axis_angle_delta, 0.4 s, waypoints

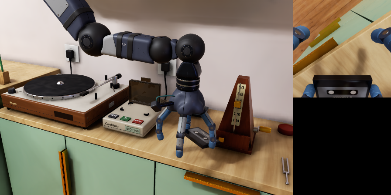R 488 28 76, 0 0 -100, -16 99 0, 132, tips 0 -70 148, 65 0 148, 3 77 148, -75 -3 147. Base. Camera 678 -626 460, -40 84 -36, 90 43 1

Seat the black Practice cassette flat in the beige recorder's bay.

position: -13.8 7.2 1.6; rotation: 0.00 -0.01 1.00 22.8; gripper: 11.7; thumb: 0.0 -0.1 0.0; index: 0.0 0.0 0.0; middle: -0.3 -0.4 0.1; ring: 0.5 0.3 0.1
base: 0.0 0.0 0.0
